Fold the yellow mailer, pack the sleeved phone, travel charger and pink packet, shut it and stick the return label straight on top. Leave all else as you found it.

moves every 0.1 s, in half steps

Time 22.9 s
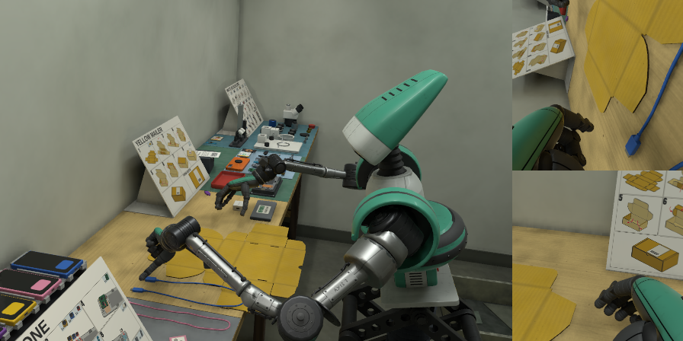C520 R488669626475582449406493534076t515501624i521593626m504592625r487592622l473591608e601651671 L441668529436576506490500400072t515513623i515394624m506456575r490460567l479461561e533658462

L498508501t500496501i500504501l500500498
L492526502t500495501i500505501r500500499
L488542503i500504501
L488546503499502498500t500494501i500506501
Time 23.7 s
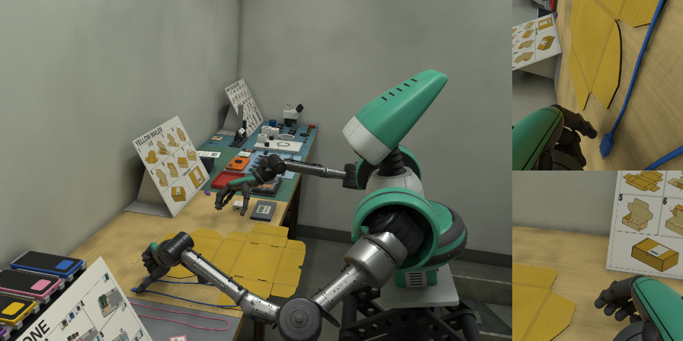C520 R488669626475582449406493534076t515501624i521593626m504592625r487592622l473591608e601651671 L438680530436577506490500401056t515502625i515405626m506457574r490460566l478461560e534661465

L500520500t500501500i500499500m500499500r500500501l501500500
L500510500t500496500i500505500m500500499r500500499l500500499
Lt500493500i501508500m500500497r500500497l500500498
L500506500r500500497
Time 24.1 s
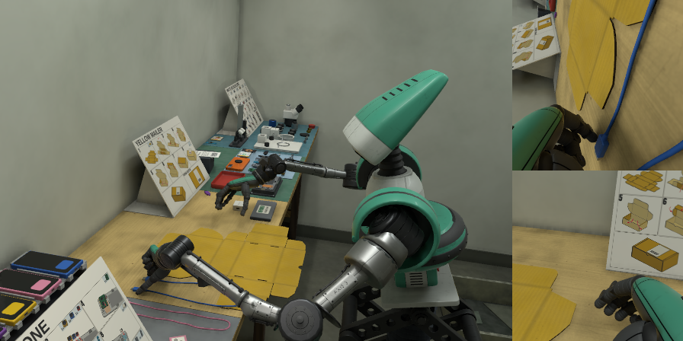C520 R488669626475582449406493534076t515501624i521593626m504592625r487592622l473591608e601651671 L438681530436577507490500401046t514495626i514411626m506456572r490460564l479461558e534662465

Lt501493500i502507500m500500497r500500497l501499497
Lt501500500i501501501m500500497r500500497
Lt501503499i501497500m500500497l501499498
Lt501502499i501501499m500500497r500499497l500500498
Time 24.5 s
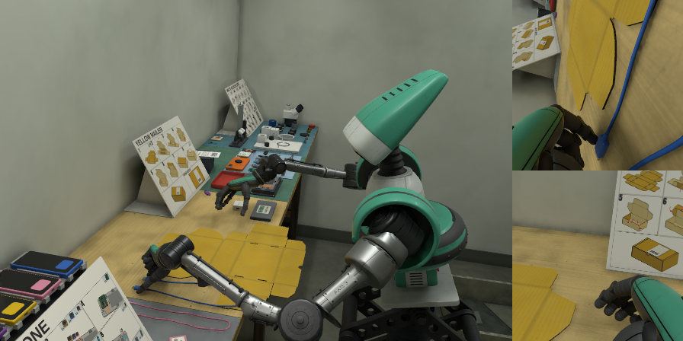C520 R488669626475582449406493534076t515501624i521593626m504592625r487592622l473591608e601651671 L438681530436577507490500401044t514493625i514413627m506456568r490460561l479460555e534662465

L499504498t501496499i502506499m500500497l500500498
Lt501493500i502509500r500499498l500500498
R500500500501500502500 L500502500t501490500i502512500m500499497r500499498l500499498
Lt501490499i501512499
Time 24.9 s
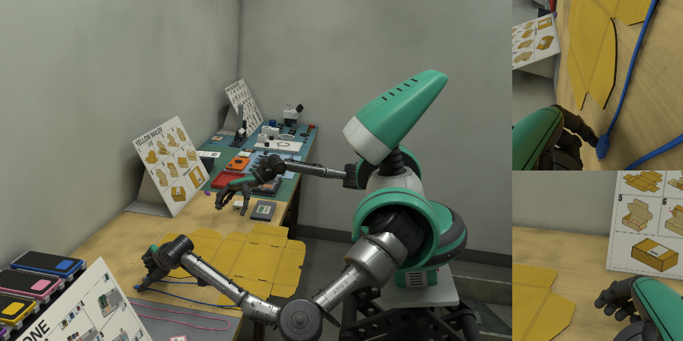C520 R488669626475582449406492534076t515501624i521593626m504592625r487592622l473591608e601651671 L437681530436577507490500401034t515486625i515420626m506456564r490459558l479459552e534662465

Lt501491499i501512499r499499498
Lt501490498i501512498m500499499l500499499
Lt501490499i501511499r500499499
Lt500491499i501510499r500499499
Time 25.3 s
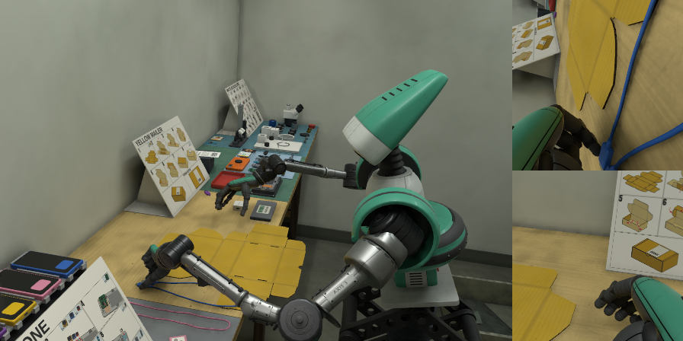C520 R488669626475582449406492534076t515501624i521593626m504592625r487592622l473591608e602651671 L437681530436577507490500401017t515475623i515432624m506455563r490458556l478458551e534662465

L501502497t501492499i501508499
Lt500492499i501509499
Li501509498
Lt500492499i501510498
Lt501491498i502511497
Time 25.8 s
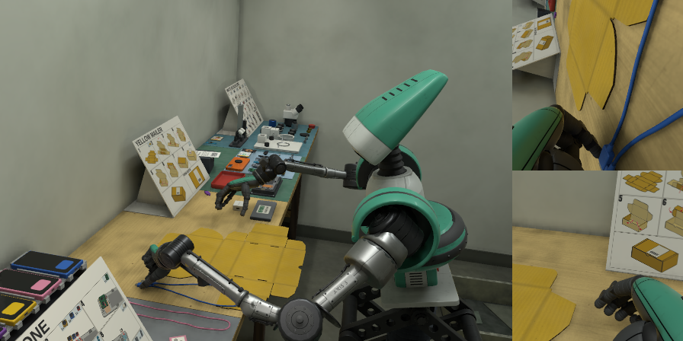C520 R488669626475582449406492534076t515501624i521593626m504592625r487592622l473591608e602651671 L438681530436577507490500401014t515473624i515434625m506455563r490457556l478458551e534662465

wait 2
L500500500i501511498
Lt501491498
hold
Li502511497
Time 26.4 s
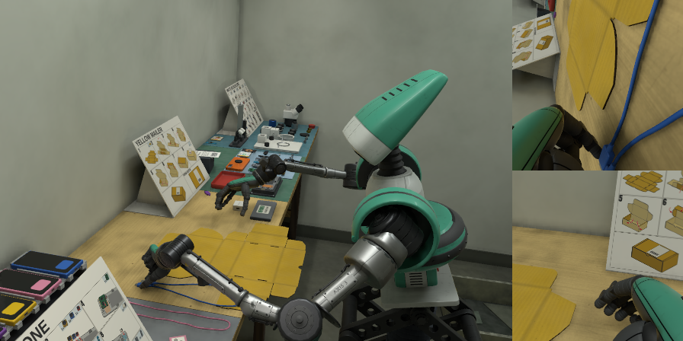C520 R488669626475582449406492534076t515501624i521593626m504592625r487592622l473591608e602651671 L438681530436577506490500401014t515473624i515434625m506455563r490457556l478458551e534662465

hold
R500498500
R502496499 L501500497501500502500
R502496499499500498500
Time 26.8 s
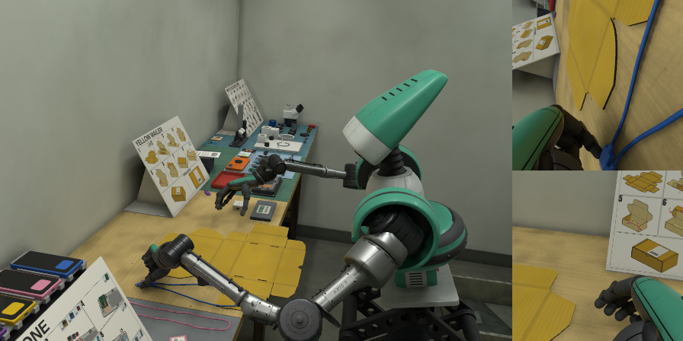C520 R488669626475582449406492534076t515501624i521593626m504592625r487592622l473591608e602650671 L438681530436577507490500401014t515473624i515434625m506455563r490457556l478458551e534662465

hold
R500498500
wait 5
Lt502490498
hold
hold
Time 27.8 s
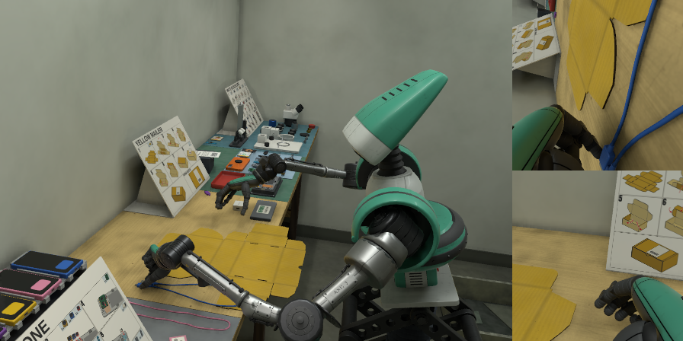C520 R488669626475582449406493534076t515501624i521593626m504592625r487592622l473591608e601650671 L438681529436576507490500401014t515473624i515435625m506455563r490457556l478458551e535662465

Li501510497
hold
hold
hold
hold
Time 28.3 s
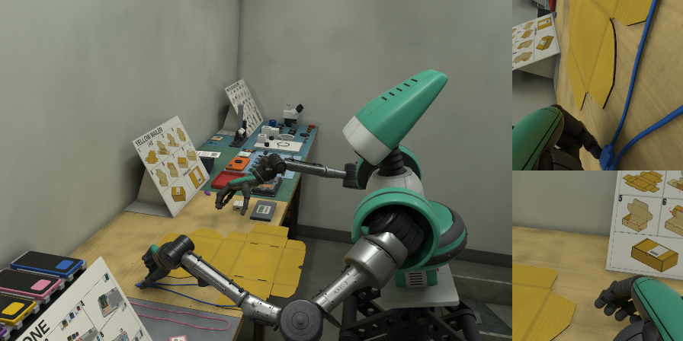C520 R488669626475582449406493534076t515501624i521593626m504592625r487592622l473591608e601650671 L438681529436576507490500401014t515473624i515435625m506455563r490457556l478458551e535662465

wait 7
Lt501490498
hold
L493498500
L480496498
L469496500
L463498501
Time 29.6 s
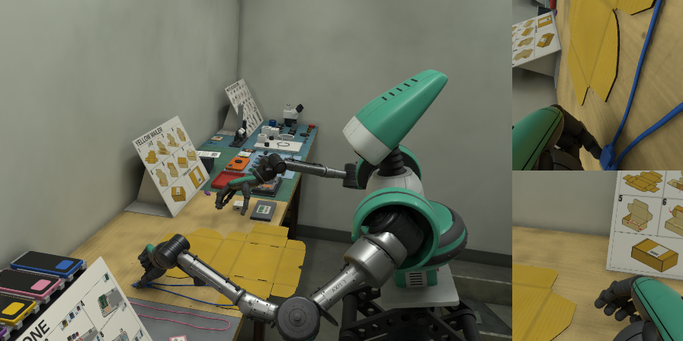C520 R488669626475582449406493534076t515501624i521593626m504592625r487592622l473591608e601650671 L434680529436576507490500401013t515473624i515435625m506455563r490457556l478458551e532661467

L462500502
L456500501
L453504500t502492498
L451508500t502497500i501504500
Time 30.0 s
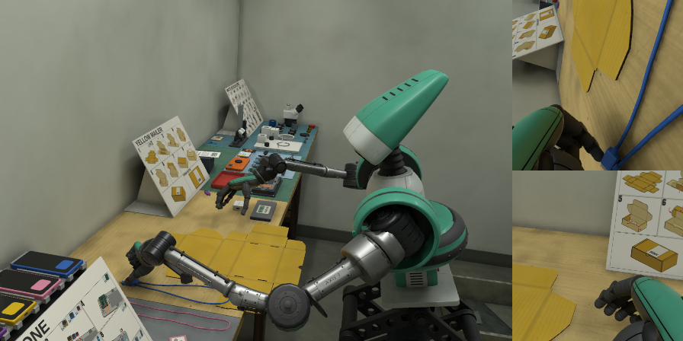C520 R488668626475582449406493534076t515501624i521593626m504592625r487592622l473591608e601650671 L427679530436576507489500401006t514468623i516438624m506455563r490457556l478458551e527657473

L453508500m500501501r500500501l501501501
L457508503i500503500m500501502r500500502
L463510504t502498500i500506499
L465512505t503496499i501507498
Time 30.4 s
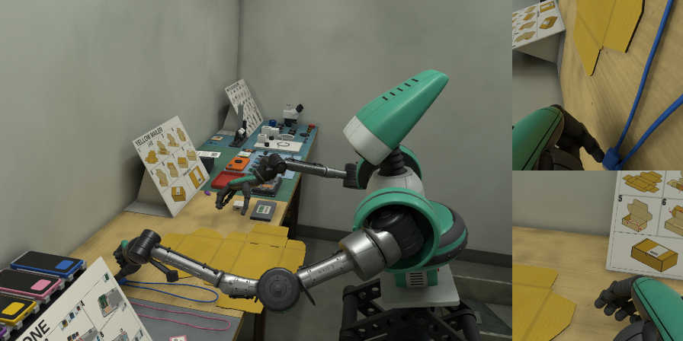C520 R488669626475582449406493534076t515501624i521593626m504592625r487592622l473591608e601650671 L418679531436576507489501401003t513466623i516440624m506456564r490458558l479459552e522652481

L472512503t502495499i501508498r500500499
Lt503494499i501508498m500499499l500499499
hold
Lt503493499r500499499
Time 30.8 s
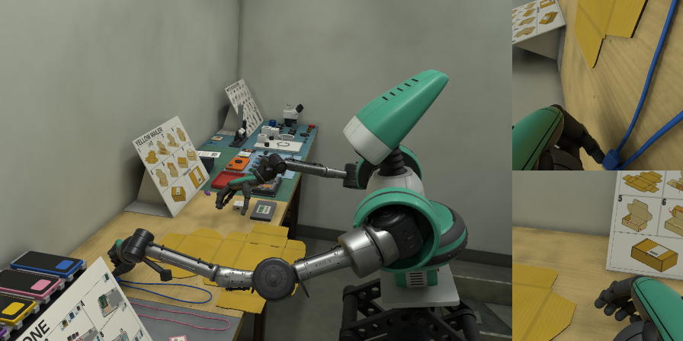C520 R488669626475582449406493534076t515501624i521593626m504592625r487592622l473591608e601650671 L414679531436576507489501401003t513466623i516441624m506455563r490458557l478458551e520649485

Lt503492498i501508498m500500499
Lt504492498
hold
hold
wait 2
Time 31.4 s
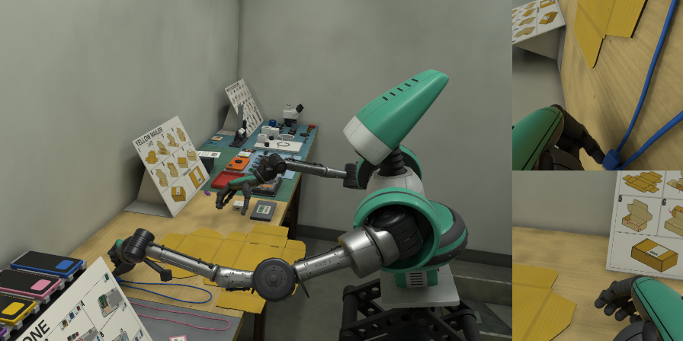C520 R488668626475582449406493534076t515501624i521593626m504592625r487592622l473591608e601650671 L414679531435576507489501401003t513466623i516441625m506455562r490457556l478458551e520649485

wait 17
Lt505492498
hold
hold
hold
hold
Li501507498
hold
hold
hold
hold
hold
hold
hold
hold
hold
hold
hold
hold
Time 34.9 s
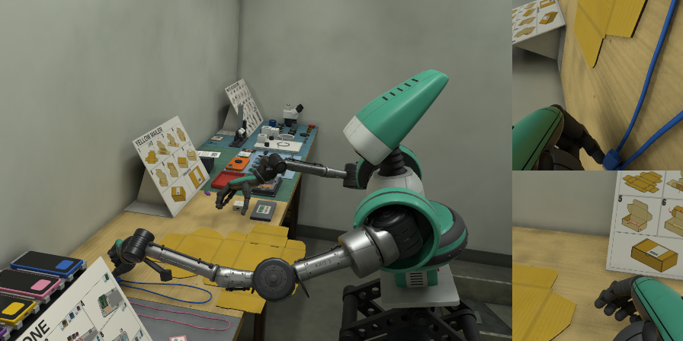C520 R488668626475582449406493534076t515501624i521593626m504592625r487592622l473591608e601650671 L414679531435576507489500401003t513466623i516441625m506455562r490457556l478458551e520649485

L497502499500500500500
hold
Lt504490497i501508497
Li501507498
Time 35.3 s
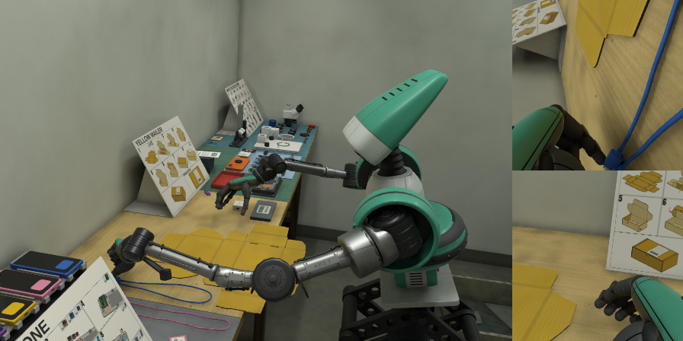C520 R488669626475582449406493534076t515501624i521593626m504592625r487592622l473591608e601650671 L414678532435576507489500401001t515465623i516443624m506455562r490457556l478458551e520649485

hold
hold
Lt501495499i501506498
Lt501496499i501504498
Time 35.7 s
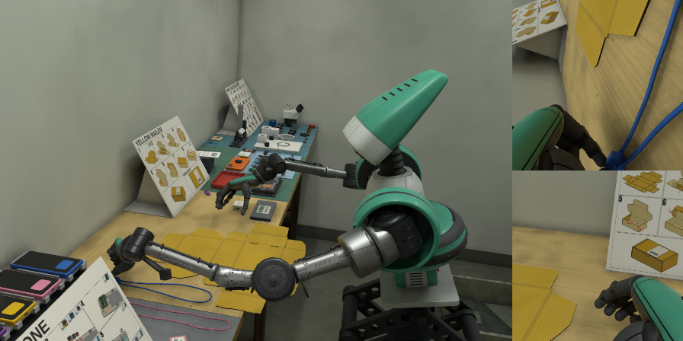C520 R488668626475582449406493534076t515501624i521593626m504592625r487592622l473591608e601650671 L414678531435576507489501401000t515462622i516446624m506455562r490457556l478458551e520649485

Lt501505501i500494501m500501503r500501502l501501502
Lt500519502i498479502m500501507r500502506l501503504
Lt500527502i498472502m500501510r500503508l501502507
Lt501525501i499477501
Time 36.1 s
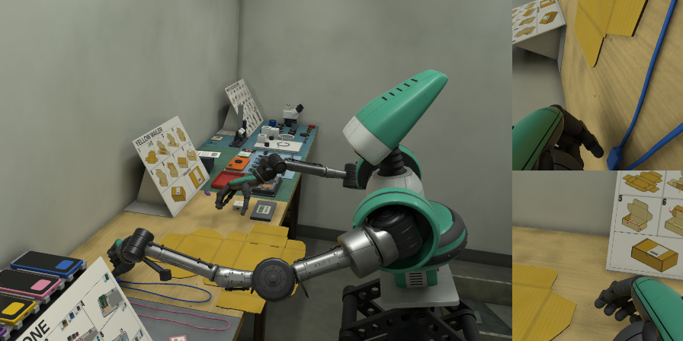C520 R488669626475582449406493534076t515501624i521593626m504592625r487592622l473591608e601650671 L414679532435576507489500401020t513477624i515428626m506457569r490459562l479461555e520649485

Lt503519500i500489500m500500505r500501504l500500503
Lt502508500l500500502
Lt501500500
Lt500496500
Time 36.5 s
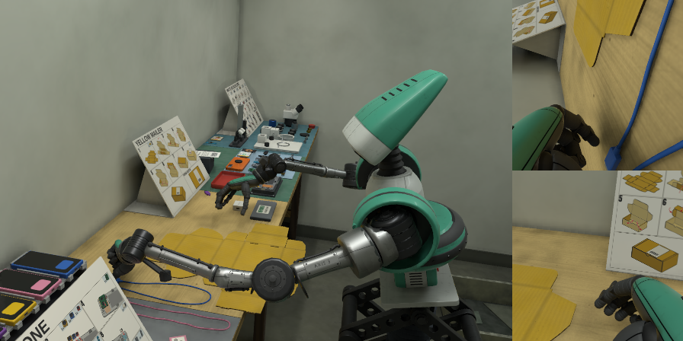C520 R488669626475582449406493534076t515501624i521593626m504592625r487592622l473591608e601650671 L414679531435576507489500401041t516493624i515417626m506457574r490460566l479461559e520649485

hold
Lt499498500
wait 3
R500498500
R502486499e502496496 L501494497e502488508
R502470499501500502500e502488492 L501478497e505470516
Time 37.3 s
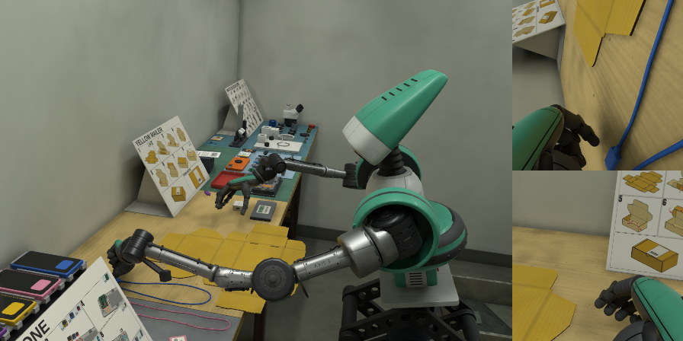C520 R488668626475582449406493534076t515501624i521593626m504592625r487592622l473591608e601650671 L414679531435576507489500401038t515490624i515417626m506457574r490460566l479461559e520649485

R502454499e503474486 L502456499e507446524
R503448501e502468485 L503446501e508432525
R503442501e501464486 L502440499e507424524
R502452499500500500500e502464487 L502450499e506426522
